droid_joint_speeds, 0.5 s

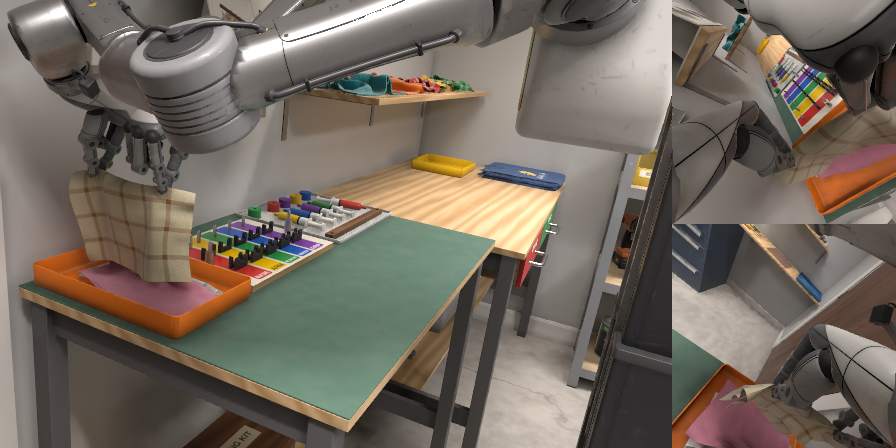R joints 104 3 -129 66 12 16 95, 595 265 211, 10 0 -99, 0 100 0, 0, tips 15 31 134, 20 42 131, 7 49 68, -11 47 60. L joints 49 42 -32 78 86 -75 -66, 737 246 212, 22 0 -97, 1 100 0, 0, tips 17 -40 135, 18 -54 135, 7 -48 68, -11 -46 60. Torso joints 857. Base. Camera 10 885 434, 40 -87 -29, -89 -45 11

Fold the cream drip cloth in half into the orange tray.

[0.00, -0.12, -0.04, -0.16, 0.05, 0.07, 0.04, 1.00, 0.000, 0.000, 0.000, 0.000, 0.000, 0.000, 0.000, 0.000, 0.000, 0.000, 0.000, 0.000, -0.02, 0.04, 0.03, -0.04, 0.04, -0.02, -0.08, 1.00, 0.000, 0.000, 0.000, 0.000, 0.000, 0.000, 0.000, 0.000, 0.000, 0.000, 0.000, 0.000, 0.000, 0.000, 0.000, 0.000]
